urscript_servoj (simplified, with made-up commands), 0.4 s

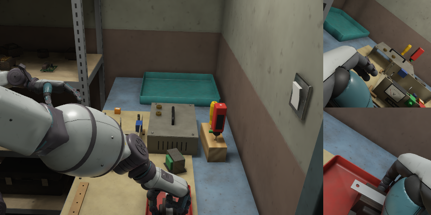R joints 24 92 -53 107 29 -37 90, 490 -646 858, 2 4 -100, 84 -55 0, 37, tips 21 18 153, 21 96 155, 9 56 78. L joints -12 32 -14 130 54 -31 43, 416 44 934, 7 -92 -39, -100 -7 0, 105, tips 21 5 153, 30 -121 155, 6 -121 154. Torso joints 553. Base. Camera 76 -1203 1549, 50 74 -45, 84 -55 3
right: servoj([0.4242, 1.5994, -0.9296, 1.8619, 0.5104, -0.6464, 1.5765])
right: rq_move(175)
right: set_thumb([0.021, 0.018, 0.153])
right: set_index([0.021, 0.096, 0.155])
right: set_middle([0.009, 0.056, 0.078])
left: servoj([-0.2022, 0.5549, -0.2414, 2.2734, 0.9496, -0.5435, 0.7462])
left: rq_move(29)
left: set_thumb([0.021, 0.005, 0.153])
left: set_index([0.030, -0.121, 0.155])
left: set_middle([0.006, -0.121, 0.154])
set_torso([0.553])
set_base([0.000, 0.000, 0.0000])

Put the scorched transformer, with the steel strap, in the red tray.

right: servoj([0.4245, 1.5969, -0.9294, 1.8616, 0.5096, -0.6476, 1.5769])
right: rq_move(154)
right: set_thumb([0.022, 0.010, 0.153])
right: set_index([0.021, 0.105, 0.155])
right: set_middle([0.009, 0.055, 0.085])
left: servoj([-0.2004, 0.5541, -0.2407, 2.2749, 0.9482, -0.5452, 0.7473])
set_base([0.000, 0.000, 0.0002])
